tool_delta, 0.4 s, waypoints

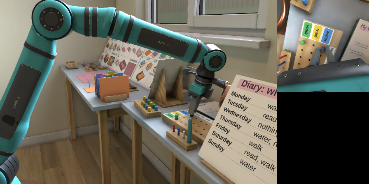R 211 351 928, -23 96 16, 57 0 82, 20. Camera 404, 0 28 96, 100 2 0

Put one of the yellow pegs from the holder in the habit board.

R543491464499500503500
